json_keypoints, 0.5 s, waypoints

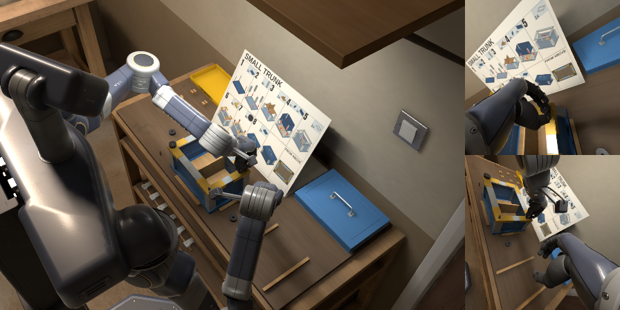R 413 -149 218, 0 0 -100, 77 63 0, 34, tips 15 22 124, 23 71 126, 7 72 125, -10 40 66, -21 39 59. L 518 49 138, 0 0 -100, -96 -28 0, 19, tips 15 -28 125, 24 -63 126, 6 -62 126, -10 -41 66, -21 -39 60. Base. Camera -33 -646 1222, 38 53 -76, 81 -59 0
{"right": {"points": [412.3, -149.0, 338.0, 391.7, -165.7, 217.9, 433.3, -131.5, 218.1], "thumb": [14.9, 22.4, 124.1], "index": [23.5, 70.8, 125.7], "middle": [6.8, 71.6, 125.4], "ring": [-9.9, 40.2, 65.8], "little": [-21.1, 39.3, 59.3]}, "left": {"points": [518.1, 48.6, 257.8, 499.0, 43.6, 137.9, 536.4, 54.4, 137.8], "thumb": [15.1, -28.1, 124.6], "index": [24.1, -62.6, 126.3], "middle": [5.9, -61.5, 125.5], "ring": [-9.8, -40.6, 66.0], "little": [-21.3, -38.7, 59.9]}, "base": [0.0, 0.0, 0.000]}

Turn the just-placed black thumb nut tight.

{"right": {"points": [412.0, -148.2, 337.9, 391.3, -165.2, 217.8, 433.2, -130.7, 218.0], "thumb": [15.0, 22.0, 124.9], "ring": [-10.0, 40.2, 65.3], "little": [-21.7, 39.3, 58.6]}, "left": {"points": [518.6, 49.3, 257.4, 508.7, 55.1, 137.5, 525.8, 44.7, 137.3], "thumb": [17.6, -56.7, 114.2], "index": [21.5, -44.8, 119.9], "middle": [5.8, -49.4, 119.7], "ring": [-9.8, -40.6, 61.9], "little": [-20.3, -39.2, 55.8]}, "base": [0.0, 0.1, 0.000]}
